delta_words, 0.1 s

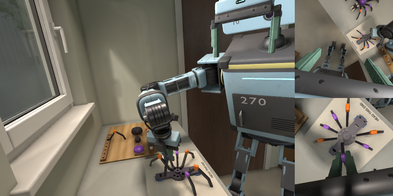R 37 389 519, 12 96 24, 88 0 -47, 11. L 234 18 406, 0 100 0, -74 0 68, 110. Base. Camera 1290, -3 27 96, 99 12 0

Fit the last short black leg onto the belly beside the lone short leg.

R right 17 down 34 near 27 tipnear 1 ccw 14 close 5 L right 0
